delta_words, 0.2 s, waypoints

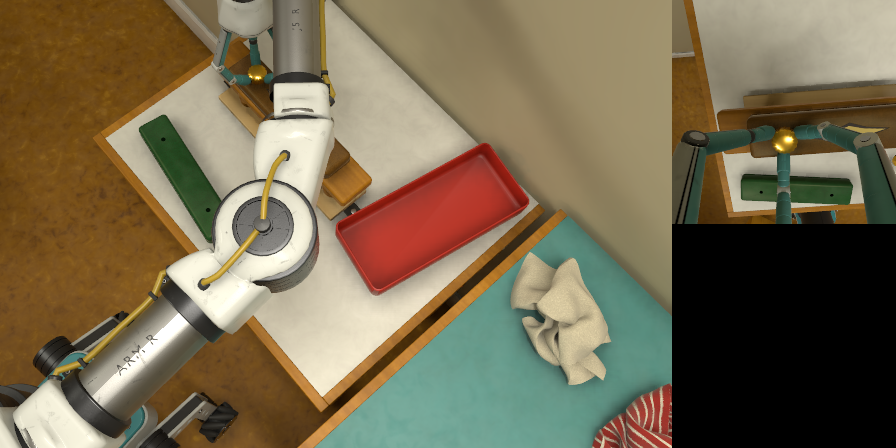R -93 882 551, 0 100 0, 12 0 -99, 23, tips 0 -18 198, 16 10 199, -15 8 198. Camera 1018, 3 94 33, 100 -3 0

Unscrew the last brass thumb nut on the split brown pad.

R right 1 ccw 62 close 14t500511496i486488494m515495495
